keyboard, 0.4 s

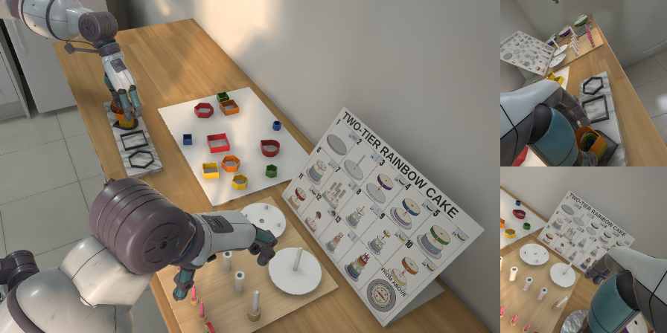R -14 583 352, 0 100 0, 84 0 54, 119, tips 21 -14 152, 30 130 154, 6 130 155. L -341 779 1019, 2 100 -2, -68 2 73, 41, tips 21 -26 153, 34 -88 154, 8 -88 154. Base. Camera 1711, 4 70 71, 100 -6 0

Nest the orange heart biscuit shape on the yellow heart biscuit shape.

L> f10 w1 x15 thumb -1 -1 0
